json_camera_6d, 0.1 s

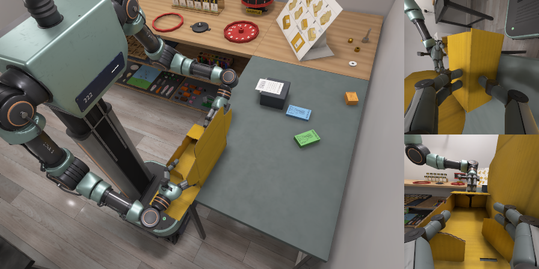R -63 124 991, 49 -72 50, 85 27 -45, 80, tips 0 -48 145, 12 47 147, -12 51 146. L 36 -19 1095, -35 94 4, 35 9 93, 27, tips 0 21 143, 12 -24 145, -12 -24 145. Base. Camera 1764, -11 -58 -81
{"right": {"position": [-0.063, 0.124, 0.991], "rotation": [-0.183, -0.642, -0.745, 0.852, 0.274, -0.446], "gripper": 0.080, "thumb": [0.000, -0.048, 0.145], "index": [0.012, 0.047, 0.147], "middle": [-0.012, 0.051, 0.146]}, "left": {"position": [0.036, -0.019, 1.095], "rotation": [-0.868, -0.338, 0.365, 0.355, 0.094, 0.930], "gripper": 0.027, "thumb": [0.000, 0.021, 0.143], "index": [0.012, -0.024, 0.145], "middle": [-0.012, -0.024, 0.145]}, "base": [0.000, 0.000, 0.000]}

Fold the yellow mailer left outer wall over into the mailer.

{"right": {"position": [-0.063, 0.128, 0.998], "rotation": [-0.169, -0.633, -0.756, 0.855, 0.287, -0.432], "gripper": 0.074, "thumb": [0.000, -0.045, 0.145], "index": [0.012, 0.045, 0.147], "middle": [-0.012, 0.047, 0.147]}, "left": {"position": [0.035, -0.009, 1.101], "rotation": [-0.867, -0.337, 0.367, 0.387, 0.007, 0.922], "gripper": 0.009, "thumb": [0.000, 0.012, 0.140], "index": [0.012, -0.015, 0.143], "middle": [-0.012, -0.015, 0.143]}, "base": [0.000, 0.000, 0.000]}
